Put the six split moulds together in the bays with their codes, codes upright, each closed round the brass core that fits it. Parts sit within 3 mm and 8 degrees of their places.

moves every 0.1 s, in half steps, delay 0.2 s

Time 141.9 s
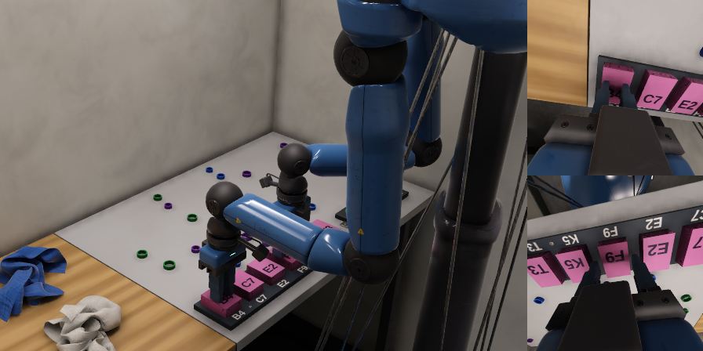C528 R530730598500600500437500422058e605671625 L494732554500600500564500577022e560673509

hold
hold
hold
hold
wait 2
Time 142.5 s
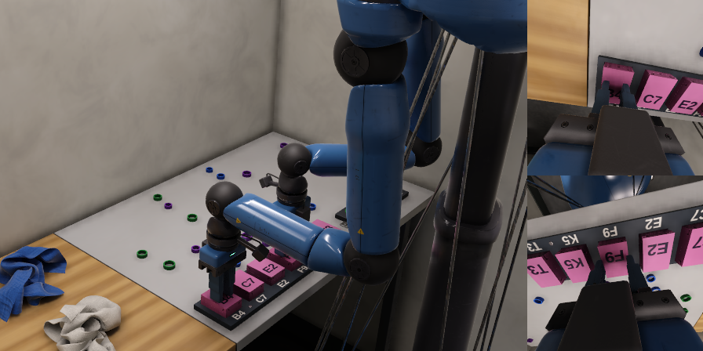C528 R530730598500600500437500422026e605671625 L494732554500600500564500577022e560673509

R498502501
R498506501
R497510500
R497514500
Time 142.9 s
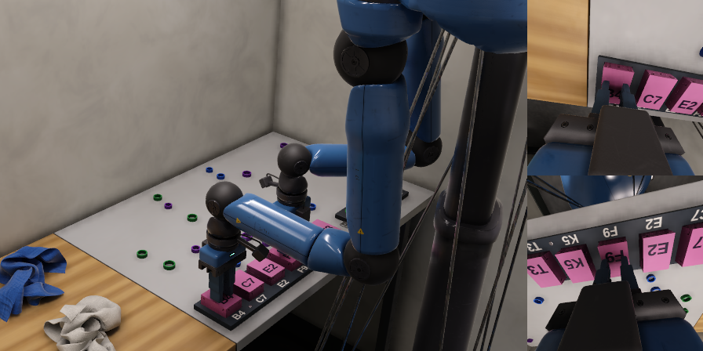C528 R530730598500600500437500422022e605671625 L494732554500600500564500577022e560673509

R497512500
R498512501
R497514500
R497516500
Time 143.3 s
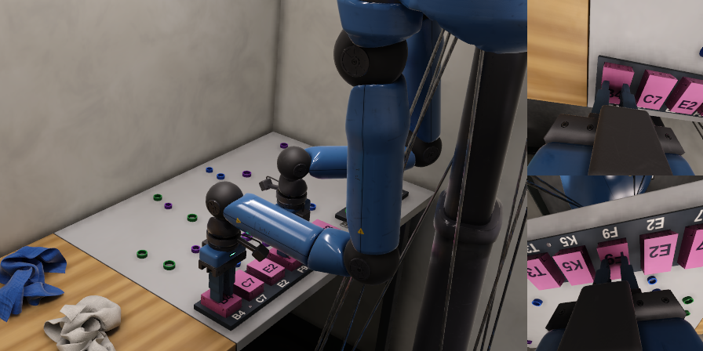C528 R530732598500600500437500422022e605671625 L494732554500600500564500577022e560673509

hold
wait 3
R498500501 L499502498
R495486504500500500540 L500488497500500500540
R486478514500500500540 L498480491500500500540
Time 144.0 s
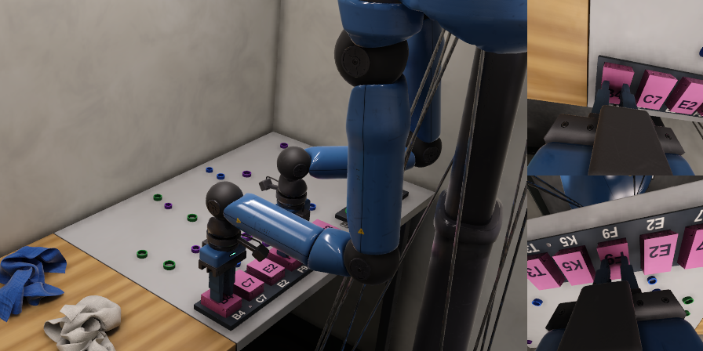C528 R530732598500600500437500422021e604672625 L494731554500600500564500577022e560673509

R479478528500500500540 L499478486500500500540
R467484542500500500540 L498484476500500500540
R458490553500500500540 L496490467500500500540
R455496555501500502540 L495496465500500500540
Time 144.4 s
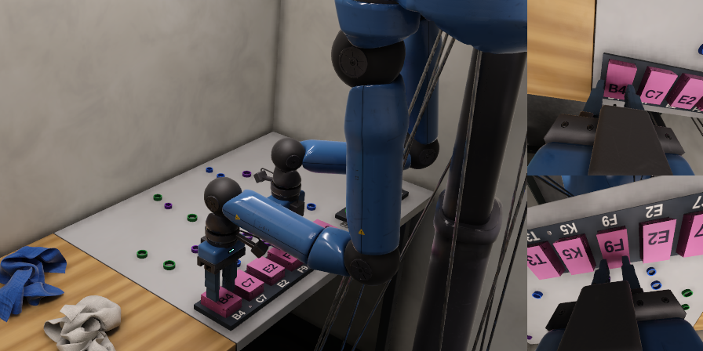C528 R525727604500600500437500422040e602672622 L493727550500600500564500577054e561673509

R459500551503500500540 L493498469
R468500539 L494500474
R479500528500500500500 L497500477
R488500517 L499500483
